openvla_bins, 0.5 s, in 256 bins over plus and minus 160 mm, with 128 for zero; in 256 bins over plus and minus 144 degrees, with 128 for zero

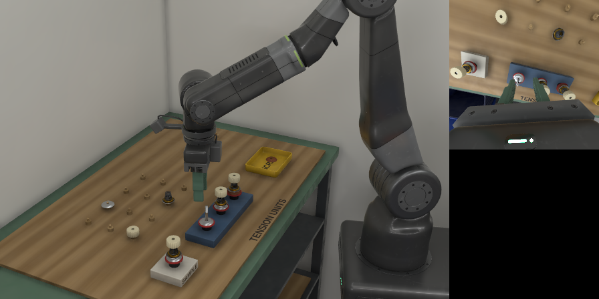R -52 87 1292, 0 89 45, 12 -45 89, 37. Camera 780, 0 -89 -46

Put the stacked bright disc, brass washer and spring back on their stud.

81 108 190 128 136 132 86
